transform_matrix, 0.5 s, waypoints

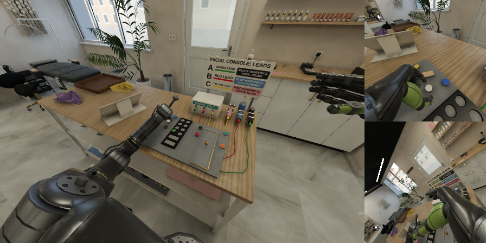R 430 -94 461, -2 99 -10, 99 3 10, 96, tips 15 -12 123, 21 106 124, 4 106 125, -13 107 122, -28 104 102. L 595 439 64, 48 -10 -87, -20 -98 0, 25, tips 15 -20 124, 15 -75 125, 6 -44 74, -10 -40 66, -21 -39 59. Base. Camera 97 44 571, 66 38 -65, 50 -87 0
right matrix: -0.106 0.994 -0.024 0.430 0.099 0.035 0.994 -0.094 0.989 0.103 -0.102 0.461; gripper: 0.096; thumb: 0.015 -0.012 0.123; index: 0.021 0.106 0.124; middle: 0.004 0.106 0.125; ring: -0.013 0.107 0.122; little: -0.028 0.104 0.102
left matrix: 0.854 -0.195 0.483 0.595 -0.171 -0.981 -0.095 0.439 0.492 -0.001 -0.871 0.064; gripper: 0.025; thumb: 0.015 -0.020 0.124; index: 0.015 -0.075 0.125; middle: 0.006 -0.044 0.074; ring: -0.010 -0.040 0.066; little: -0.021 -0.039 0.059
base: 0.000 0.000 0.000

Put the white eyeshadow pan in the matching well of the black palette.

right matrix: -0.107 0.994 -0.025 0.430 0.099 0.035 0.994 -0.095 0.989 0.104 -0.102 0.461
left matrix: 0.851 -0.199 0.486 0.601 -0.172 -0.980 -0.101 0.448 0.496 0.002 -0.868 0.052; thumb: 0.015 -0.019 0.124; ring: -0.010 -0.040 0.065; little: -0.021 -0.038 0.059
